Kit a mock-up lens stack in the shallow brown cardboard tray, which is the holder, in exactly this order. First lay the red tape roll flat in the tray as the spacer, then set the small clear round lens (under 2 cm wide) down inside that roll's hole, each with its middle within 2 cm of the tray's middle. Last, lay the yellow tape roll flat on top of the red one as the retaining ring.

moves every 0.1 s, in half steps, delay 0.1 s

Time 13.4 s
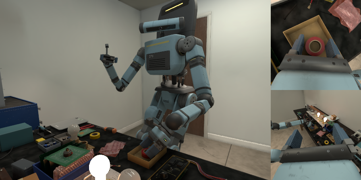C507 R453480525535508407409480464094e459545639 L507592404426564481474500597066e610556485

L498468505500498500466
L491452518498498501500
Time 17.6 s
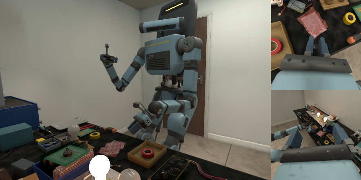C507 R453480525535507407409480464094e459545639 L493581430426557465457500590017e596565518

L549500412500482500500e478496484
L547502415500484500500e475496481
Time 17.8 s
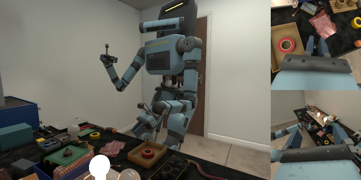C507 R454480525535508407409480464094e459545639 L498581420428557460451500587017e594564515

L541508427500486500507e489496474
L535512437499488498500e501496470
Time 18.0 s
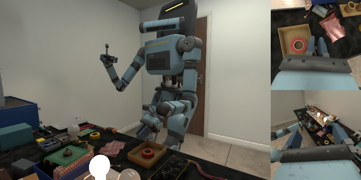C507 R453480525535507407409480464094e459545639 L503581411431557456446500584012e592564512

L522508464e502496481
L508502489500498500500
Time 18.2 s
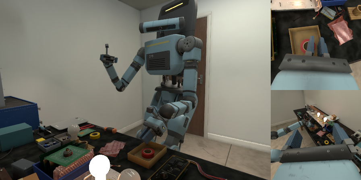C507 R453480525535508407409480464094e459545639 L507583405433558453443500582014e593563510

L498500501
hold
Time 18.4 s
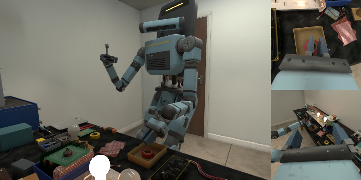C507 R453480525535507407409480464094e459544639 L507583405433557453443500582014e593563510

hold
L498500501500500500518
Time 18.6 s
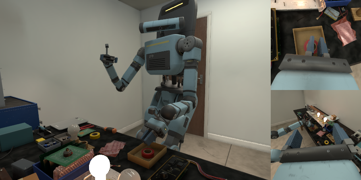C507 R453480525535508407409480464094e459545639 L507583405433557453443500582014e593563510

L492494511
L485490519501504497500
